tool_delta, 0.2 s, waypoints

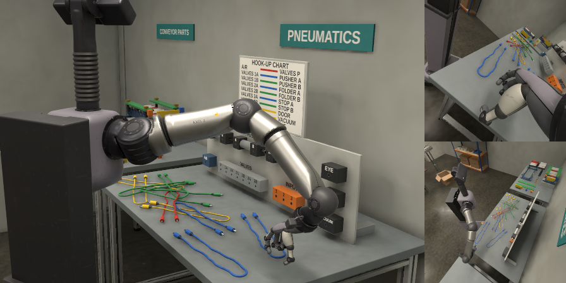R 166 562 1132, -17 98 -11, -52 0 85, 35, tips 13 6 97, 13 72 96, 5 36 62, -8 34 55. Base. Camera 1488, 0 23 97, 100 -1 0

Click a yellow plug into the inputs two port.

R472524476497500511487t500510494i501490495m500500500r500499499 B500500500
